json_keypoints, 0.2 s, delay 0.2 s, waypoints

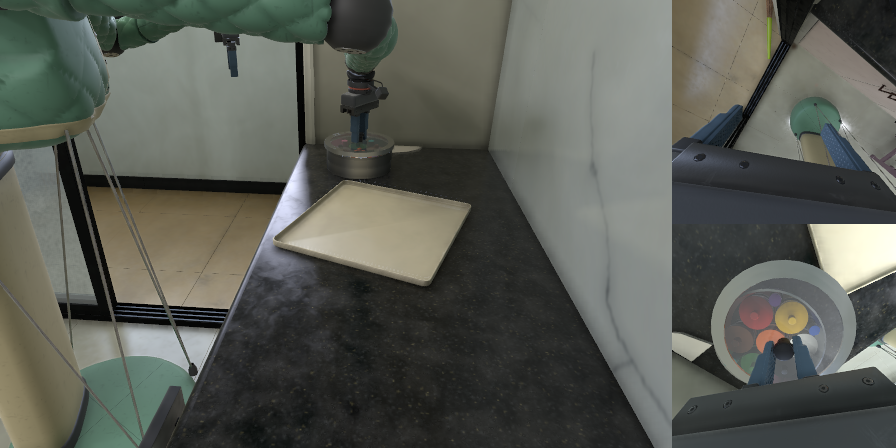R 765 149 104, 0 -1 -100, -80 -60 1, 25. L 456 452 241, 0 0 -100, 0 -100 0, 110. Base. Camera 393 -1066 515, 22 85 -47, 97 -24 0
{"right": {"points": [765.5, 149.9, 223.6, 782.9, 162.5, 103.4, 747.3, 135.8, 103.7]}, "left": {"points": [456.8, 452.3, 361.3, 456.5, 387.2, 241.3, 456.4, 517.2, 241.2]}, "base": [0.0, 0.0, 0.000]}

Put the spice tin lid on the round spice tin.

{"right": {"points": [776.5, 181.2, 217.8, 791.0, 192.0, 97.8, 761.7, 170.4, 97.8]}, "left": {"points": [456.4, 451.6, 361.6, 456.3, 386.6, 241.6, 456.3, 516.6, 241.6]}, "base": [-0.1, 0.2, 0.000]}
